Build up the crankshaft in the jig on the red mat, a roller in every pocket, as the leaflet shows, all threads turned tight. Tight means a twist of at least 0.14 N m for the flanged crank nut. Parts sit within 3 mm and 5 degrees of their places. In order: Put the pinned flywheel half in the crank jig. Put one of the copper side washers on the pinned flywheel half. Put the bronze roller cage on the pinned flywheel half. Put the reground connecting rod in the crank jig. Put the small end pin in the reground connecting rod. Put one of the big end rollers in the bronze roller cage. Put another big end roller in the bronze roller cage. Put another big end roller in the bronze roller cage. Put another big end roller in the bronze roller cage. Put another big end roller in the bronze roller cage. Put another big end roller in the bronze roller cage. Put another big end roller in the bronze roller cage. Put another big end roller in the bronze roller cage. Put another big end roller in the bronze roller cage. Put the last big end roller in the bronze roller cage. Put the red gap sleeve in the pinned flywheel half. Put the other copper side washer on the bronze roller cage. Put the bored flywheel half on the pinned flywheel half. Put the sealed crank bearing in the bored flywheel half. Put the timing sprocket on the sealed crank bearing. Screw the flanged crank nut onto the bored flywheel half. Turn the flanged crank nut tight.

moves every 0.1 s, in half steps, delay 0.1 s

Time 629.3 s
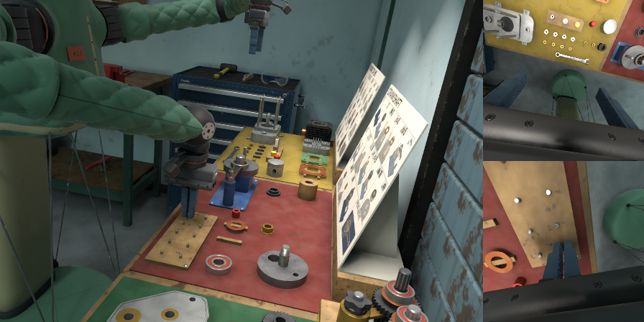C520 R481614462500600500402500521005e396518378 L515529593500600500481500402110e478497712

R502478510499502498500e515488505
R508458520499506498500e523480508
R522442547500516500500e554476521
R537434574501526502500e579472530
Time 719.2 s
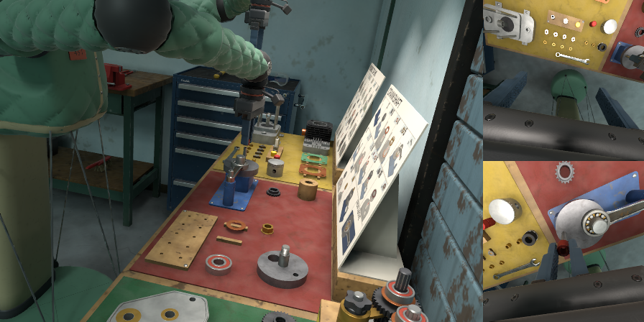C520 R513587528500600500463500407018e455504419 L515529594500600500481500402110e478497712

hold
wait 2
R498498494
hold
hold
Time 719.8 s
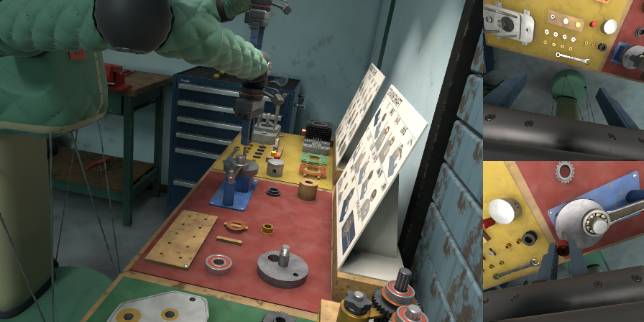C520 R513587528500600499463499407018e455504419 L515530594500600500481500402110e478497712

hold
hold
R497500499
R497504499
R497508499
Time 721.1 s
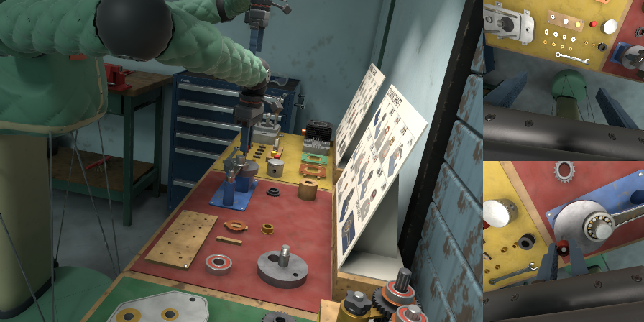C520 R513593528500600499463499407018e456507419 L515530594500600500481500402110e478497712

R497510499
R497508499
R497508499
R497508499
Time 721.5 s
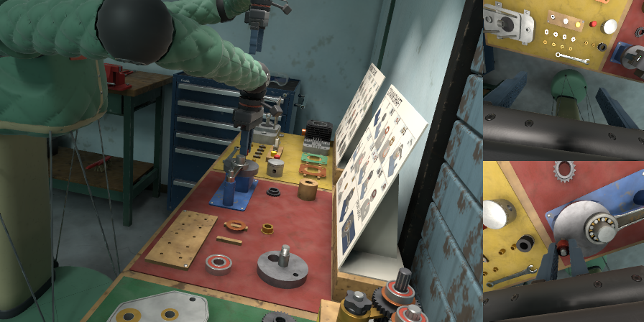C520 R513595528500600499463499407018e456508419 L515530594500600500481500402110e478497712

R497510499
R497508499
R497508499
R497508499
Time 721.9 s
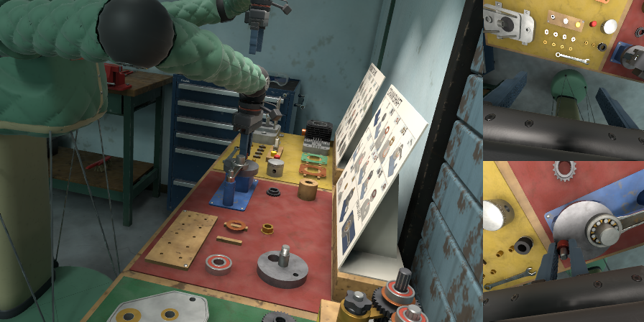C520 R513598528500600500463499407018e456510419 L515530594500600500481500402110e478497712

R497508499e508508508
R497504499e508506508
Re508508508
hold
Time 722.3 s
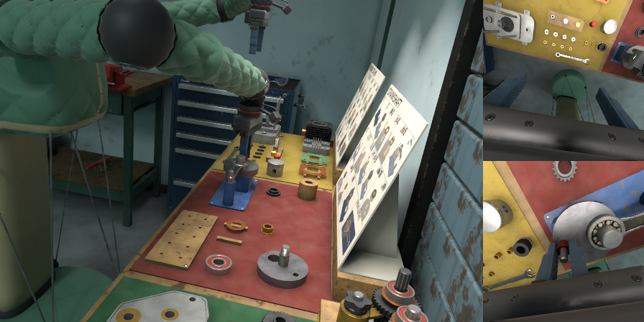C520 R513599528500600499463499407018e457510420 L515529594500600500481500402110e478497712

hold
R497498497500500500511
hold
hold
R497498499
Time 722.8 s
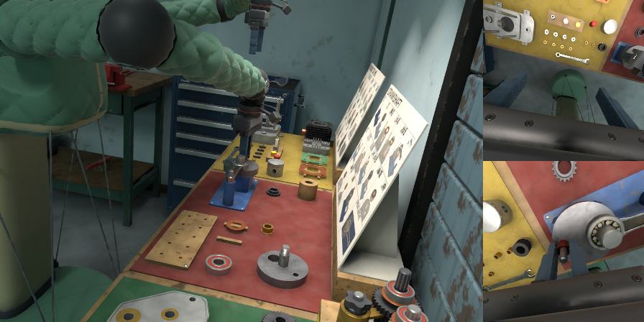C520 R513599528500600499463499407029e457510420 L515530594500600500481500402110e478497712

R497494499
R497472499
R498446496
R498422486e489468494
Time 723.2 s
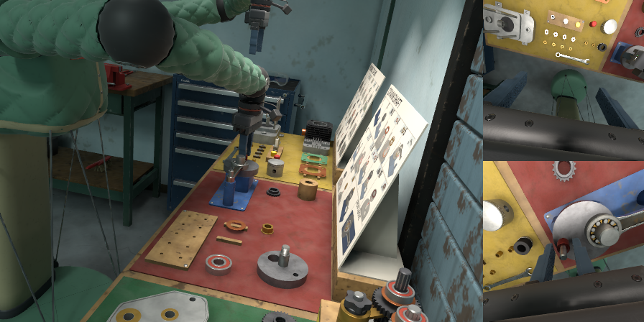C520 R513594527500600499463499407029e456508419 L515530594500600500481500402110e478497712

R495416472500502500500e477464481
R493428447e462470466
R492456428502502499528
R493486405502504499500
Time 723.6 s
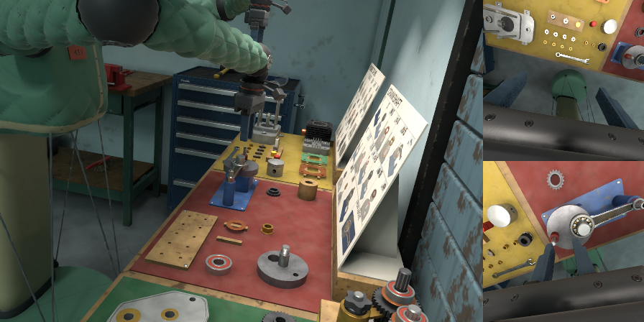C520 R512580518500600500462500408029e447501411 L515530594500600500481500402110e478497712

R491512394500504500500
R490530385498504501500e440526445
R491538385500504500500e440528449
R491542383500504500500e436530449
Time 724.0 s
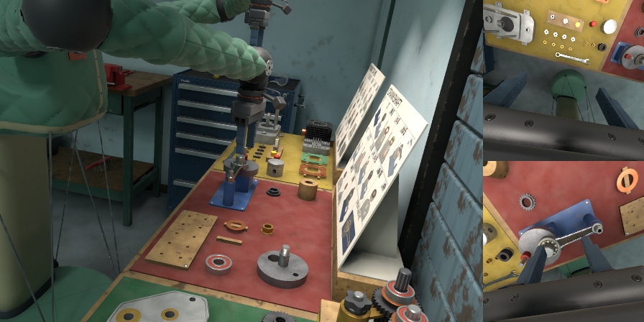C520 R511586495500600500459500409057e433505398 L515529593500600500481500402110e478497712

R490544385500504500500e438532454
R490546387500504500500e443532461
R492548391500504500500e447532466
R492552406500504500500e462532477
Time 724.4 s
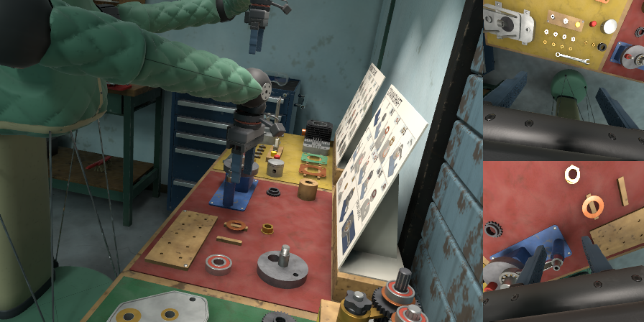C520 R510596472500600501456500410057e419511388 L515529593500600500481500402110e478497712

R492554423
R495552446498502501500
R496550463
R499538483499502498500
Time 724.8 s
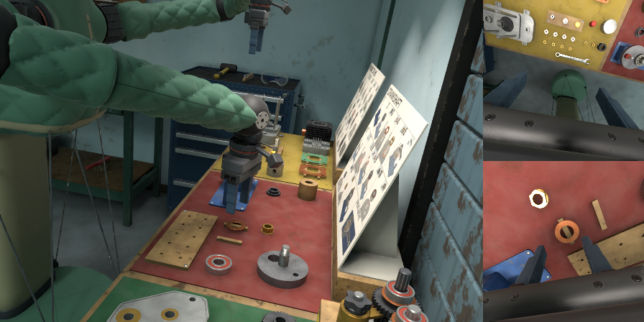C520 R509606459499600500455500411057e413515385 L515529593500600500481500402110e478497712

R497528493
R497512499
hold
hold
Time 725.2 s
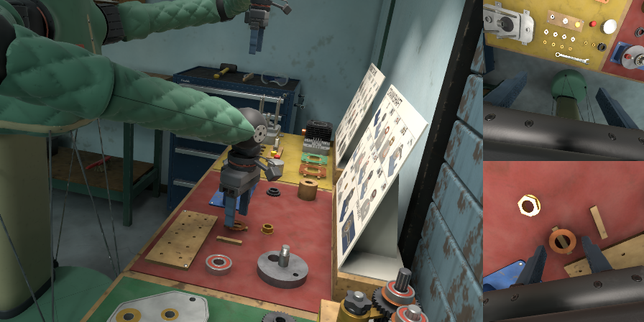C520 R509611457500600500454500411057e412518384 L515529593500600500481500402110e478497712

hold
hold
R499498503
R500498504
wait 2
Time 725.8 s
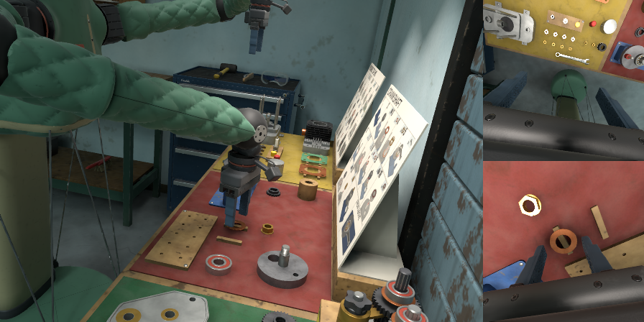C520 R509611458500600500454500411057e413518385 L515529593500600500481500402110e478497712

hold
R498506501
R498514501
R499516503498498501500
R499512503
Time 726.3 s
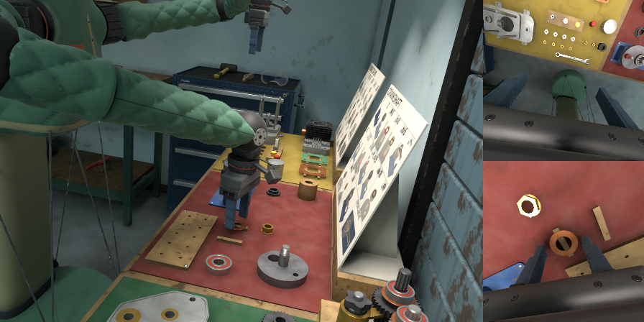C520 R509614458500600500454500411057e413519385 L515529593500600500481500402110e478497712

R498506501500500500500
R498502501500500500482
R498498501500500500500
hold
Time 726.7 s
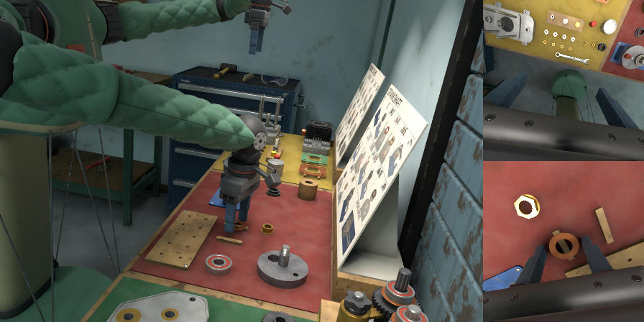C520 R509615458499600500455500411047e414520385 L515529593500600500481500402110e478497712

hold
R498492501
R499470503e511488506
R499444507500500500494e509476505
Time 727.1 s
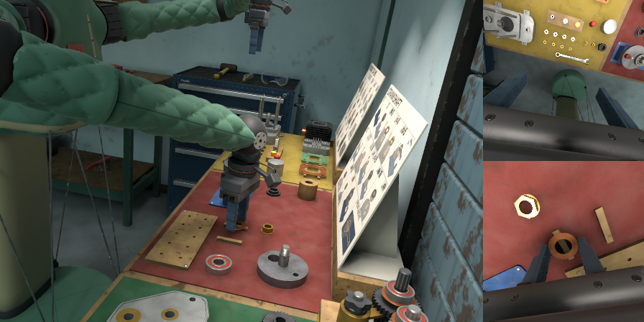C520 R509613458499600500455500411044e414518385 L515530593500600500481500402110e478497712

R498420520e512470508
R499406535
R499410556
R499420576
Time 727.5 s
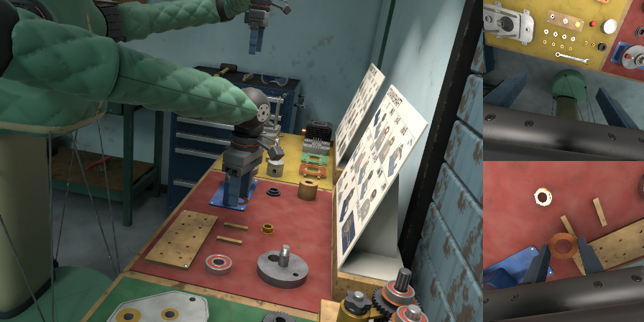C520 R509596465500600500455500411044e415511386 L515529593500600500481500402110e478497712

R499444593e559474534
R499456608e572474544
R500468617e582482553
R499476619e584488556
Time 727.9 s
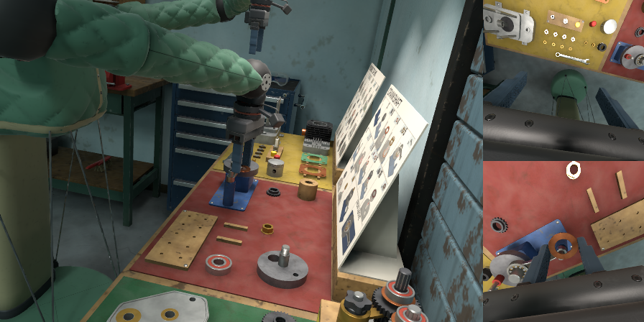C520 R510587486499600500455499411044e427506394 L515530593500600500481500402110e478497712

R498486616e583494559
R497494603e576498558
R499504582e564504551
R500512563
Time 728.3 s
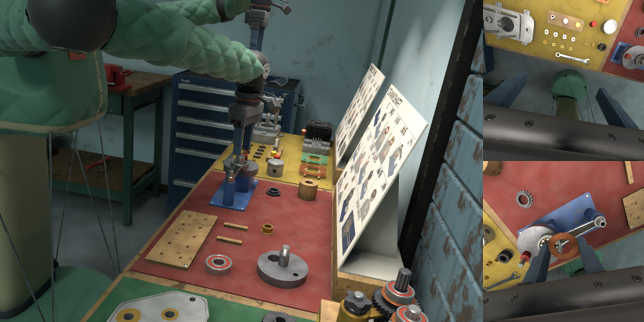C520 R509586506499600499455499411044e438504402 L515530594500600500481500402110e478497712

R498518538
R497520519
hold
R497504499
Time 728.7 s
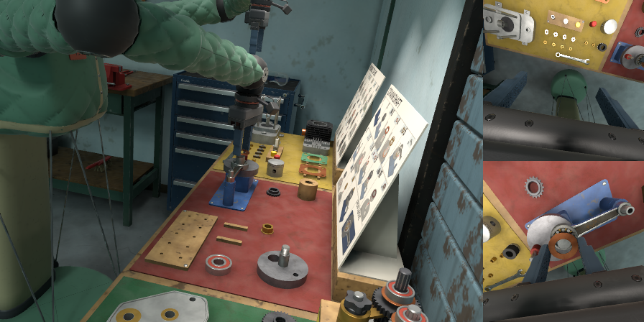C520 R509590513499600500455499411044e445506408 L515530594500600500481500402110e478497712

hold
hold
R497496499
hold
R497496497
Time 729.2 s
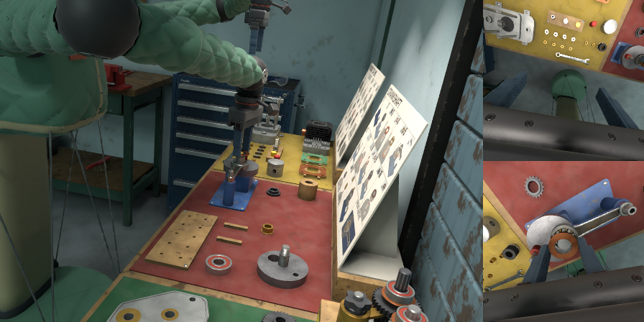C520 R509590513499600500455499411044e445506408 L515530594500600500481500402110e478497712

R496498495
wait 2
R497496499
hold
R497498499
R497504499
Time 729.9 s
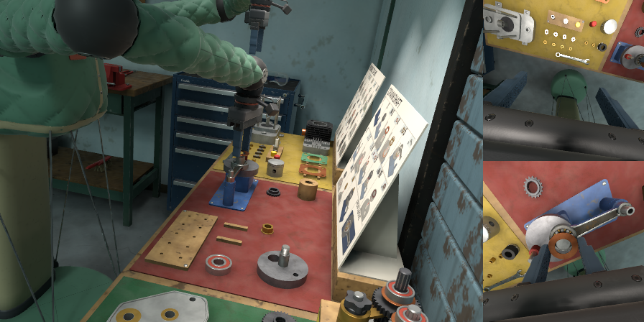C520 R509590513499600500455499411044e445506408 L515530594500600500481500402110e478497712

R497506499
R497506499
R497504499
R499502498
